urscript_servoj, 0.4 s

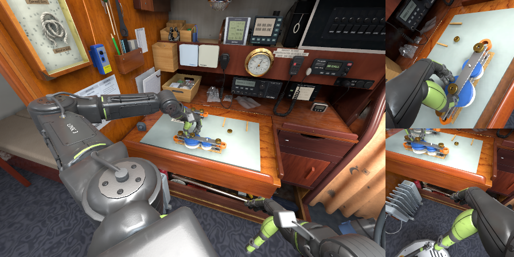R joints 24 -7 -44 120 -146 101 -144, 281 141 64, -42 30 -86, 73 67 -12, 96, tips 15 -12 123, 21 106 124, 4 106 125, -13 107 122, -28 104 102. L joints 84 112 -93 115 75 -47 22, 332 536 73, 0 0 -100, -98 -22 0, 30, tips 15 -25 124, 24 -70 125, 6 -70 125, -10 -39 64, -22 -39 58. Torso joints 347. Base. Head 59 38. Camera 63 78 527, 40 67 -62, 86 -51 0
servoj([0.4216, -0.1137, -0.7710, 2.0860, -2.5485, 1.7608, -2.5219]) # right
rq_move(0) # right
set_thumb([0.015, -0.012, 0.123]) # right
set_index([0.021, 0.106, 0.124]) # right
set_middle([0.004, 0.106, 0.125]) # right
set_ring([-0.013, 0.107, 0.122]) # right
set_little([-0.028, 0.104, 0.102]) # right
servoj([1.4721, 1.9625, -1.6245, 2.0147, 1.3116, -0.8120, 0.3774]) # left
rq_move(175) # left
set_thumb([0.015, -0.025, 0.124]) # left
set_index([0.024, -0.070, 0.125]) # left
set_middle([0.006, -0.070, 0.125]) # left
set_ring([-0.010, -0.039, 0.064]) # left
set_little([-0.022, -0.039, 0.058]) # left
set_torso([0.347])
set_base([0.000, 0.000, 0.0000])
set_head([1.0372, 0.6716])

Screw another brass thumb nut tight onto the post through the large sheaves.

servoj([1.4490, 1.8454, -1.6009, 2.1423, 0.8897, -1.2365, 1.3534]) # left
rq_move(188) # left
set_thumb([0.015, -0.028, 0.125]) # left
set_index([0.024, -0.065, 0.125]) # left
set_middle([0.006, -0.066, 0.126]) # left
set_ring([-0.010, -0.041, 0.066]) # left
set_little([-0.022, -0.039, 0.059]) # left
set_base([0.000, 0.000, -0.0001])
